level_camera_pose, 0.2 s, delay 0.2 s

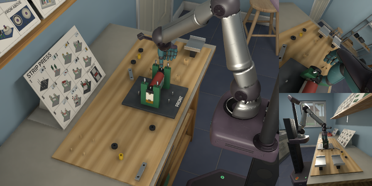R 113 1084 1464, 0 100 -2, 35 2 94, 49, tips 15 15 125, 21 78 125, 4 79 126, -12 79 122, -27 81 110. Base. Camera 1237, 0 66 75, 100 0 0
R528771616500600498535502594049t500500500i500500500m500500500r500500500l500500500 B500500500

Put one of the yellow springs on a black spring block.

R528773616500600500535500594049r500501500l500499500
